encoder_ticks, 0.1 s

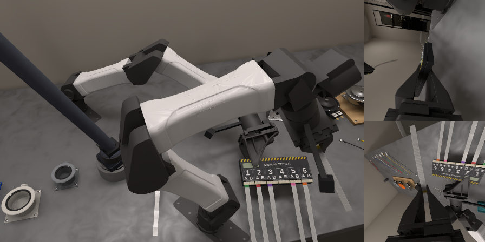R joints -30 -37 114 68 81 -79, 244 -423 218, 56 -14 -81, -62 57 -53, 11. L joints 58 66 55 -2 31 61, 235 -302 62, -50 -83 -25, 19 17 -97, 19. Camera -213 -459 675, 51 48 -72, 68 -73 0
1712,1625,3350,2823,2971,1150,11,2713,2793,2672,2029,2400,2738,19

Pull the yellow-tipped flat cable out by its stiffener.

1712,1625,3350,2823,2971,1150,8,2713,2793,2672,2083,2413,2697,9
